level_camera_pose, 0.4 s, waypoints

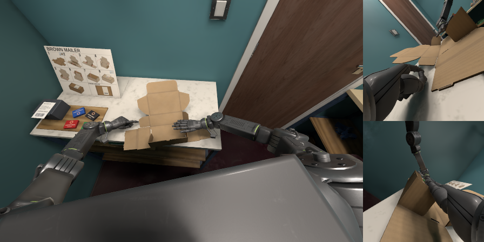R 23 657 301, -49 86 -13, -87 -49 8, 23, tips 42 89 62, 23 121 81, 3 129 86, -15 122 82, -34 105 70. L -321 679 361, 40 88 25, -74 47 -48, 0, tips 28 -66 79, 25 -93 102, 5 -34 53, -8 -32 49, -19 -31 46. Base. Camera 669, 0 86 50, 100 0 0
R506664325451586487413451508023t500500500i500500500m500500500r500500500l500500500 L420670340540588525426547452000t500500500i500500500m500500500r500500500l500500500 B500500500

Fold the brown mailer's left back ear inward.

R505666325451586488413451508025t498499502i500499500r500499500l500500501 L433660331535590526427543447000l500500501
